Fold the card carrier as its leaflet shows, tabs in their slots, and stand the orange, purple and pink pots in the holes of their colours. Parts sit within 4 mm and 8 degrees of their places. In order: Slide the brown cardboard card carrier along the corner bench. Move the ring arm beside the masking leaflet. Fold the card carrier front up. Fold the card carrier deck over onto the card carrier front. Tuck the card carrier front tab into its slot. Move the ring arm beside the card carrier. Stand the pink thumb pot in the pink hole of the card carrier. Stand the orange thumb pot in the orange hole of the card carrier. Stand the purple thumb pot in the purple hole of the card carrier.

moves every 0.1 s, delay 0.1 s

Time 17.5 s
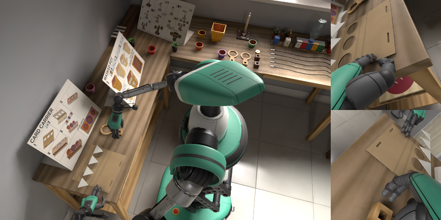C557 R432847436500600500472500404060t515509624i524585625m506584625r490541566l479539559e513774474 L413855328500600496503496400048t552413576i527358598m505344598r490462559l479462555e484771297

Li499504503m498505505
Li499505504m497507507
L500504499497500500500i499507506m497511511
Li499508508m496512513
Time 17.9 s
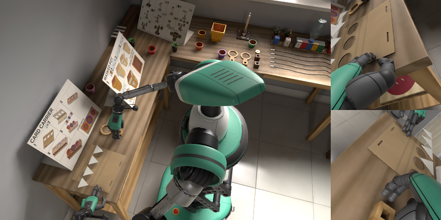C557 R432848437500600500472500404060t515509624i524585625m506584625r490541566l479539559e513774474 L413856329500600498502498400046t552413576i526359599m505345599r490462559l479462555e484771297

Rt500502500i500498500m500498500 Li499505506m496509510
Rt500508500i500492500m500492500 Li499505506m496506508
Rt500512500i500488500m500488500 Li499506506m497506508
Rt500511500i500488500m500488500 Li500505506m497508509
